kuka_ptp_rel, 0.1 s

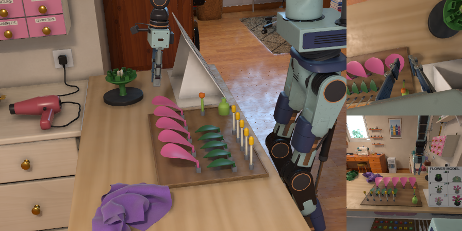R joints -33 49 -28 92 32 39 -15, 594 125 932, 14 1 -99, 9 -100 1, 32. Torso joints 439. Base. Camera 650 1708 1527, -6 -90 -42, -99 10 -7

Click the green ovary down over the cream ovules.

PTP_REL {A1 -2.38, A2 -2.28, A3 0.28, A4 5.13, A5 0.34, A6 -2.97, A7 0.50}
